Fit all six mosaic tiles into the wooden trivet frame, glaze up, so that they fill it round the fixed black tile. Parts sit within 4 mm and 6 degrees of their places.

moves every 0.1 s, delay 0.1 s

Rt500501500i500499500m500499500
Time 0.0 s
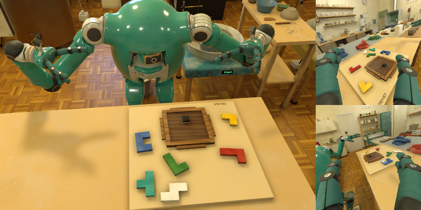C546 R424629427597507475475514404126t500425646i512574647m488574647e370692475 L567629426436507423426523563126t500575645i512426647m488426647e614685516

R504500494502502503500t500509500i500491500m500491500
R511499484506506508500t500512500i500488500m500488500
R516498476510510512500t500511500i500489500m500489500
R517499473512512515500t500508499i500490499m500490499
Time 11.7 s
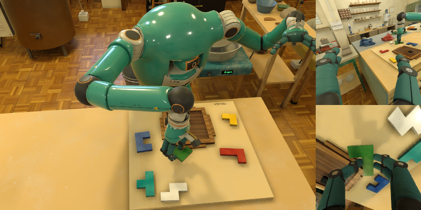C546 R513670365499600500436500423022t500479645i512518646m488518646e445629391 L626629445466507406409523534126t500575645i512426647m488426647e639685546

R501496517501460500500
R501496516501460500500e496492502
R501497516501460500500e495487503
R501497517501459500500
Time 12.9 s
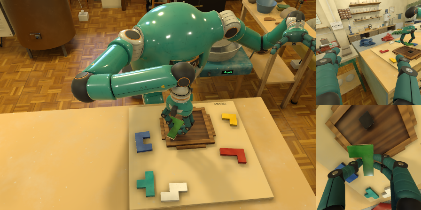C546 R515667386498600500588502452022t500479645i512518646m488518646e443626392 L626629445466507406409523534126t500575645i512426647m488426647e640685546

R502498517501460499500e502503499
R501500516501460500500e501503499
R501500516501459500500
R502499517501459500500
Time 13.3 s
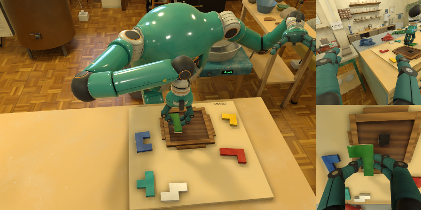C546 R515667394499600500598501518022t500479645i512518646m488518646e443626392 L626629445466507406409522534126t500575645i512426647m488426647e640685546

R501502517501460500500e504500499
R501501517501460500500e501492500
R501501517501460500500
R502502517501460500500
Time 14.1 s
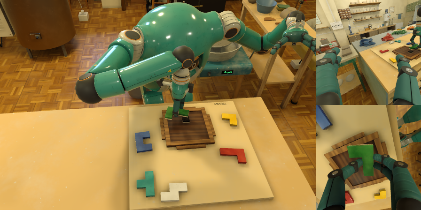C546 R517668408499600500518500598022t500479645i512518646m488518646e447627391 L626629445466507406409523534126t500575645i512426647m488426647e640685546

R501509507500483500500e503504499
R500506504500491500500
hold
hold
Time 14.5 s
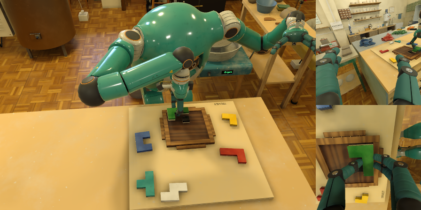C546 R517672412498600500490500600022t500479645i512518646m488518646e448629390 L626629445466507406409523534126t500575645i512426647m488426647e640685546

hold
R500501501
R500503501500500499500
R500504501
R500504500
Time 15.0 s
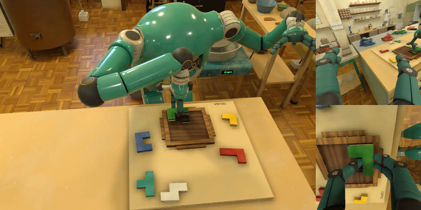C546 R517673412499600500490500599022t500479645i512518646m488518646e448630390 L626629445466507406409523534126t500575645i512426647m488426647e640685546

R501505499
R501505499
R501504499
R500504500500501500500
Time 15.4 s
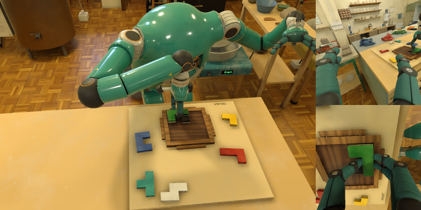C546 R517675412499600500490500600022t500479645i512518646m488518646e447631390 L626629445466507406409523534126t500575645i512426647m488426647e640685546

R499502501
R498500501
hold
hold
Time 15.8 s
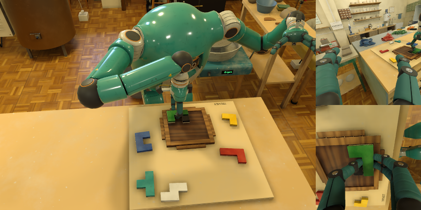C546 R517675412499600500491500600022t500479645i512518646m488518646e447632390 L626629445466507406409523534126t500575645i512426647m488426647e640685546

hold
R500500500t500507498i500495499m500495498
Rt500501500i500499500m500499500
Rt500498500i500501500m500502500
Rt500497500i500503500m500503500
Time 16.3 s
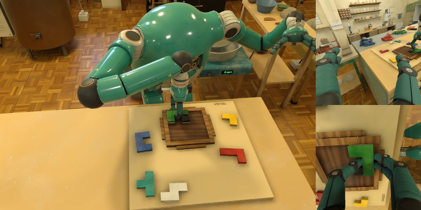C546 R517675412499600500491500600024t500478646i512519646m488518646e447632390 L626629445466507406409523534126t500575645i512426647m488426647e640685546

Rt500497500i500504500m500504500
R500497500t500492500i500509500m500510500
R500489500500500499500t500485500i500516500m500517500
R502482500499501497500t500480500i500521500m500522500
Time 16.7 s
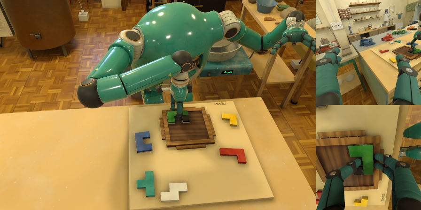C546 R517674412500600500491500600035t500472646i512525646m488525647e447631390 L626629445466507406409523534126t500575645i512426647m488426647e640685546

R510479500494502493500i500517500
R519479499488502488500m500510500
R527484498485503484500
R533490497485504483500
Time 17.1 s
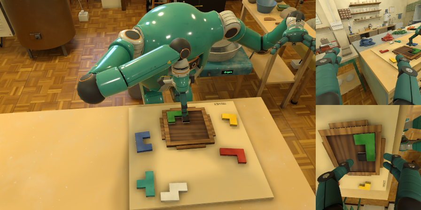C546 R523665411513598487495513599071t500455646i512543647m488543647e448627390 L626629445466507406409523534126t500575645i512426647m488426647e640685546

R541494496488504483500
R547496496493504484500e527504494
R551500494501505492500e540503495
R553503493508505502500
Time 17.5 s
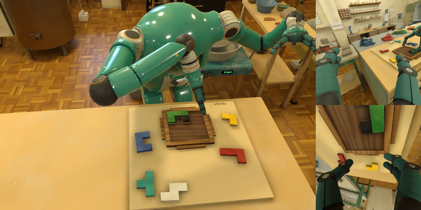C546 R539663410532591473505527596072t500455646i512544647m488544647e457627388 L626629445466507406409523534126t500575645i512426647m488426647e640685546

R549506492513504510500
R542508493514504515500
R534510495513504516500
R527512497511503515500
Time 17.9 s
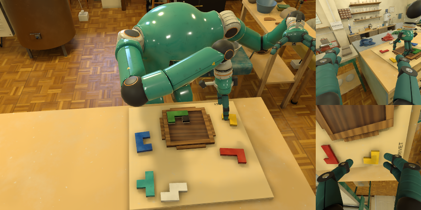C546 R562666407516598489510510599072t500455646i512544647m488544647e481628388 L626629445466507406409523534126t500575645i512426647m488426647e639685546

R518516497508502511500
R511518498505501507500
R505512499
hold
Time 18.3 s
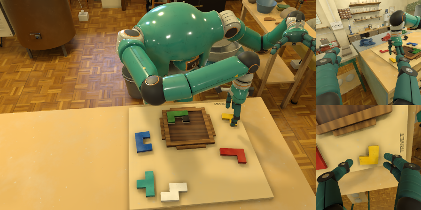C546 R568673406500600500511500599072t500455646i512544647m488544647e496630392 L626629445466507406409523534126t500575645i512426647m488426647e639685546

hold
R500500500
R500501500t500504500i500496500m500496500
R500507500t500503500i500498500m500498500
R500512501t500507500i500494500m500494500
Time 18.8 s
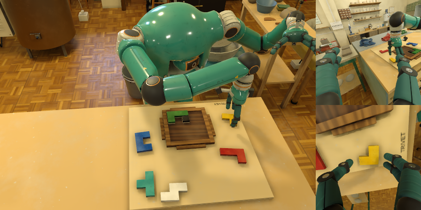C546 R569673406501600500511500599072t500455646i512543647m488544647e496631392 L626629445466507406409523534126t500575645i512426647m488426647e639685546

R500512501t500501500i500499500m500499500
R500508500t500506500i500495500m500495500
R500505500t500500499i500499500m500499500
Rt500500499
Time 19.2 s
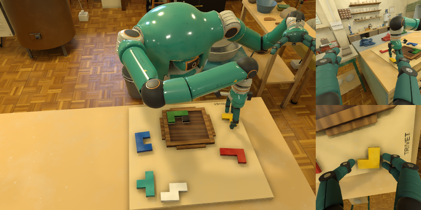C546 R569678406501600499511500599063t500460646i512540647m488540647e496633392 L626629445466507406409523534126t500575645i512426647m488426647e639685546

Rt500498500i500501500
hold
Rt500504501i500496500m500496500
R500499500t500508500i500495500m500495500
Rt500505500m500495500
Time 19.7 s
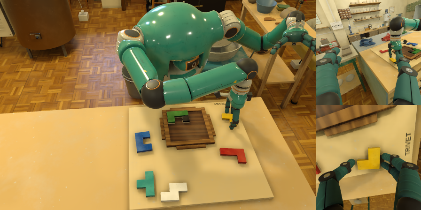C546 R569678406501600500511500599061t500460645i512539647m488538647e496634392 L626629445466507406409523534126t500575645i512426647m488426647e639685546

Rt500505500i500495500m500495500
Rt500501500i500495500m500499500
Ri500499500
Rt500506499i500497499m500496499
Rt500512498i500493499m500492499
R500498500t500515497i500490498m500489498
R500491500
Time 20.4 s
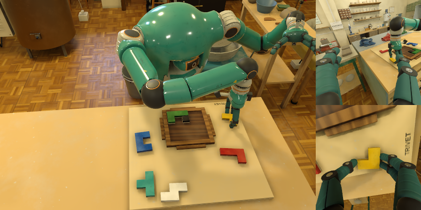C546 R569678406501600500511500599051t500466646i512534647m488534647e496633392 L626629445466507406409523534126t500575645i512426647m488426647e639685546

R498483500500499500500t500514497i500488498m500488498e498487500
R490479501500498500500e489479498
R479479502500496500500e480478496
R466483504500494500500i500489498e468487493
